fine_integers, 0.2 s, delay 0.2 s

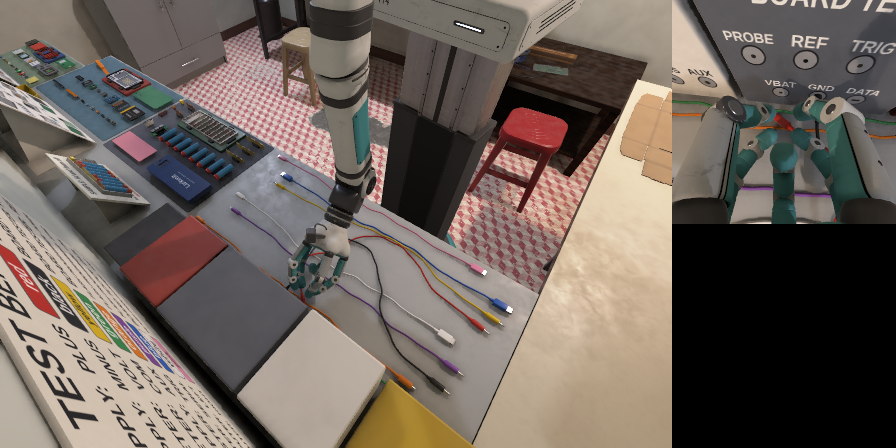R 566 124 45, 78 19 -60, -33 -69 -65, 27, tips 0 -28 147, 28 -9 147, 9 13 146, 12 -17 93, -15 -5 146. Base. Camera 717 393 669, -40 -44 -80, -72 70 -3
56616,12407,4541,-22873,8369,-10117,2730,0,-2806,14677,2775,-891,14704,948,1264,14647,1229,-1714,9323,-1496,-475,14640,0,0,0

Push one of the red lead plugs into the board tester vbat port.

56950,11768,4448,-24514,6864,-8101,2748,0,-2885,14698,2814,-896,14743,964,1272,14648,1233,-1726,9321,-1507,-471,14637,3,3,0
